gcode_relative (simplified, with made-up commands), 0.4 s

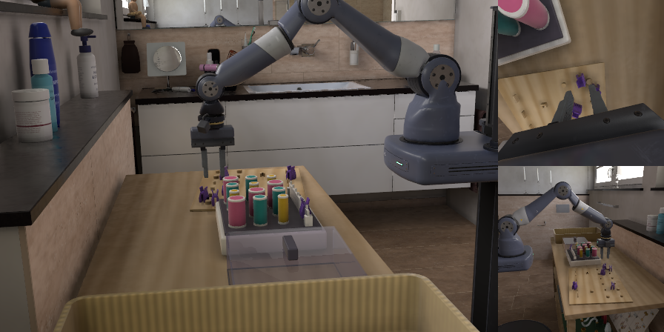R 646 -9 878, -1 0 -100, 100 1 -1, 32. Base. Camera 703 1532 1256, -9 -97 -23, -99 10 -3

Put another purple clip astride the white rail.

G91 G1 X1.7 Y-2.8 Z-19.8
